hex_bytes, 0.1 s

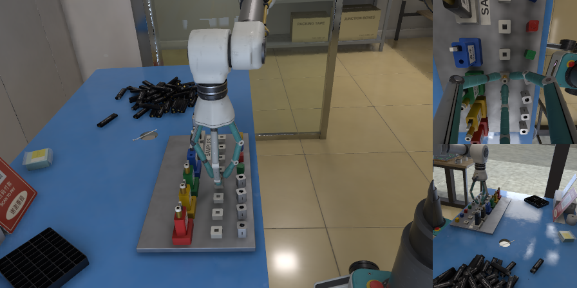R -25 496 640, 0 100 0, 84 0 -54, 20, tips 0 -16 199, 14 8 200, -15 8 200. Base. Camera 538, -3 54 84, 100 6 0

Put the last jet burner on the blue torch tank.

800800800800800800E8280081580D7D97E480181E7E9801800800800
